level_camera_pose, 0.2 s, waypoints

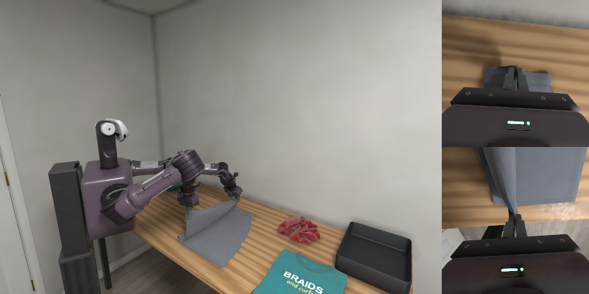R -165 615 1033, 0 100 -1, 78 0 -62, 4. L 107 686 1376, 36 82 45, 78 0 -62, 6. Base. Camera 779, 0 24 97, 100 0 0
R459654508500600499578500438004 L527671594536582545578500438006 B500500500

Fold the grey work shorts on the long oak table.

R458653508500600499578500438001 L527671594536582545578500438007 B515465508
